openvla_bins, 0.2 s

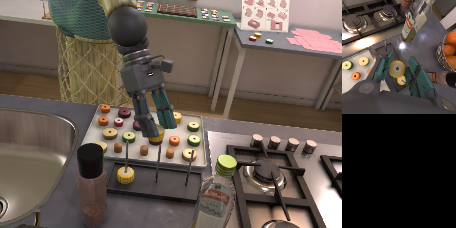R -30 27 672, 29 95 15, -72 31 -62, 42. Base. Camera 592, 11 -82 -56

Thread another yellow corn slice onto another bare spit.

135 136 125 128 128 128 93 128 128 128
